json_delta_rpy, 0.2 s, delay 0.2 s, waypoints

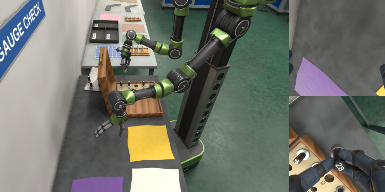R 402 -342 145, 1 0 -100, -81 -58 -1, 5, tips 0 -11 144, 12 11 146, -12 12 146. L 727 221 135, 48 0 -88, -88 0 -48, 126, tips 0 75 145, 12 -74 147, -12 -74 147. Base. Camera 919 875 1015, -38 -65 -66, -89 45 7

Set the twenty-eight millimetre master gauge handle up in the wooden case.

{"right": {"position": {"x": -3.0, "y": 96.3, "z": -0.3}, "rotation": {"roll": -0.2, "pitch": 0.5, "yaw": 3.0}, "grip": 0.00, "thumb": {"thumb_x": 0.0, "thumb_y": 15.1, "thumb_z": -7.0}, "index": {"index_x": 0.0, "index_y": -13.8, "index_z": -6.6}, "middle": {"middle_x": 0.0, "middle_y": -13.8, "middle_z": -6.0}}, "left": {"position": {"x": 0.5, "y": -0.1, "z": -0.3}}, "base": {"forward": 0.1, "left": 0.0, "turn_left": 0.0}}
